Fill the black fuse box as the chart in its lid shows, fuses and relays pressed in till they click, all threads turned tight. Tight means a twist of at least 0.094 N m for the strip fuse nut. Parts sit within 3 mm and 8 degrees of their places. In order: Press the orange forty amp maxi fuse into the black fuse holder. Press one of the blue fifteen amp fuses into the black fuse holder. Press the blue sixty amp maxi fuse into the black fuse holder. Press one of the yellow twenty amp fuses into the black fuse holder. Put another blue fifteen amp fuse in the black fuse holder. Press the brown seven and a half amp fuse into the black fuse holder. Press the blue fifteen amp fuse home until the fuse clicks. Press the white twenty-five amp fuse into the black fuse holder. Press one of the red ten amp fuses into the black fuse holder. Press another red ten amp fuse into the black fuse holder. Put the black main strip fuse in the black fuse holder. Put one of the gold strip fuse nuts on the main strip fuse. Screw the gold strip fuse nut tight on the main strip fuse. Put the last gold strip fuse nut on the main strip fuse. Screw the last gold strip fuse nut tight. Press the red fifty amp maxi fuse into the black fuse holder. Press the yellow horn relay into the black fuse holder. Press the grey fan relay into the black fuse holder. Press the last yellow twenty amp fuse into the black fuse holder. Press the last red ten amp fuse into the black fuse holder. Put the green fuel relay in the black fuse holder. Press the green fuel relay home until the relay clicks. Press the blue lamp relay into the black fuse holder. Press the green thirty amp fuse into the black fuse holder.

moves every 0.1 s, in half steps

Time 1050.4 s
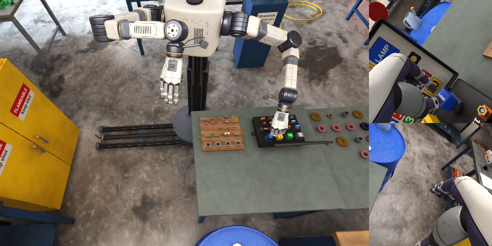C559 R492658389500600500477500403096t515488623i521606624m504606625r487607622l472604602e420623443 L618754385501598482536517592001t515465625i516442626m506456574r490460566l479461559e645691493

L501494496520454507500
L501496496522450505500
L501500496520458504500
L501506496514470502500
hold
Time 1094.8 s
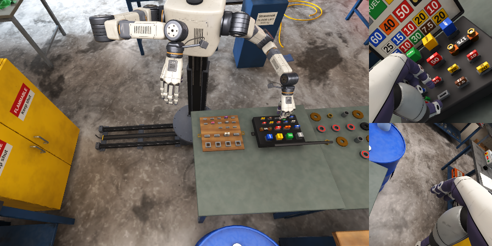C559 R492659389500600500477500403096t515488623i521606624m504606625r487607622l472604602e420623443 L640762420500600493500507600011t515472624i516434625m506457574r490458564l478460558e622709526

L500460500
L499438502r500501501l501501501
L500430500r500501501
L500440500
L500458500
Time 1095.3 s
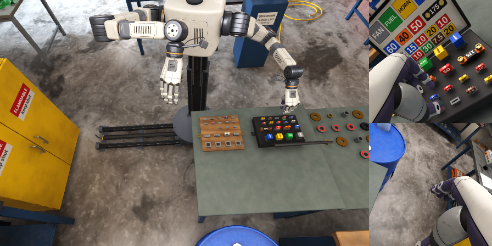C559 R492659389500600500477500403096t515488623i521606624m504606625r487607622l472604602e420623443 L640748420500600493500507600011t515472624i516434625m506457574r490460566l479461560e625704527

L500480500
hold
hold
L504504498500510500500t500503500i500498500e499508492
L505508497501524498500e500514482
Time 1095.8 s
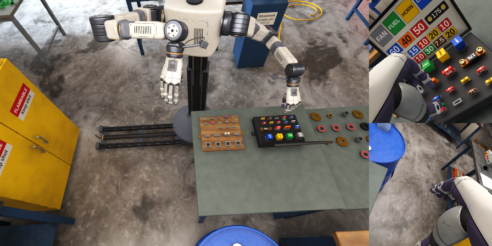C559 R492659389500600500477500403096t515488623i521606624m504606625r487607622l472604602e420623443 L640746420500600494503506600012t515472624i516434625m506457574r490460566l479461560e626704526

L508512494503542497500t500502500e516500474
L510516491503554497500e532484464
L513520490503560497500i499499500
L513520490503564497500
L512518492503564497500
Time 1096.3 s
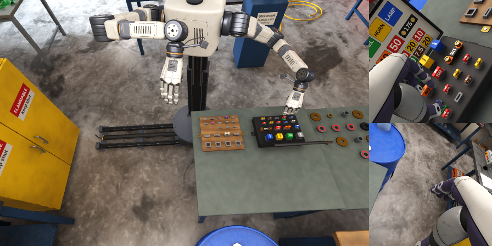C559 R492659389500600500477500403096t515488623i521606624m504606625r487607622l472604602e420623443 L643750418500600496549504587015t515474624i515432625m506457574r490460566l479461560e633701517

L512518492501564498500
L512520492501564498500
L512520492503564497500
L513518490503566497500
L513518490503564497500
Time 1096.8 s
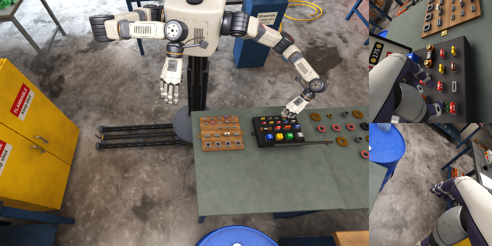C559 R492659389500600500477500403096t515488623i521606624m504606625r487607622l472604602e420623443 L646755416500600498590501544015t515474624i515432625m506457574r490460566l479461560e641696499

L512518492501562498500
L511520493503558500500
L509522495503544500500
L507526495501528498500
L503518500
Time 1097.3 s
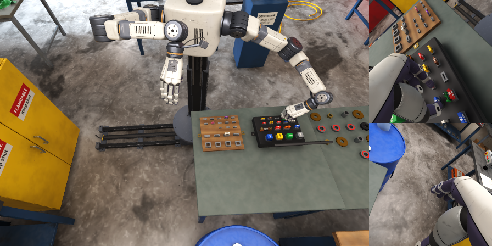C559 R492659389500600500477500403096t515488623i521606624m504606625r487607622l472604602e420623443 L649761414500600500600500501015t515474624i515432625m506457574r490460566l479461560e644693482

L500506500500504500500
hold
hold
L501516508
L501532514
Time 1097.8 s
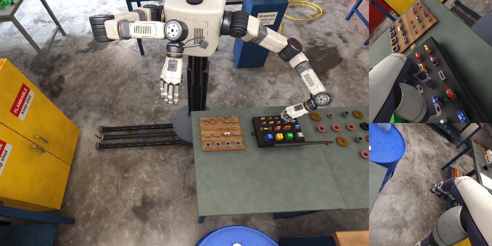C559 R492659389500600500477500403096t515488623i521606624m504606625r487607622l472604602e420623443 L649763415500600500600500499015t515474624i515432625m506457574r490460566l479461560e644694482

L501536511
L502530504
L502518501
hold
hold
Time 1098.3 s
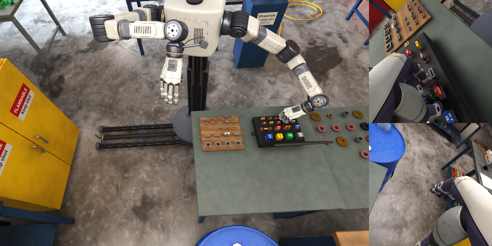C559 R492659389500600500477500403096t515488623i521606624m504606625r487607622l472604602e420623443 L649769416500600500600500499015t515474624i515433625m506457574r490460566l479461560e642696481

Lt500496500i500504500
hold
Lt500496500i500505500
Lt500496500i501506500
Li501506500
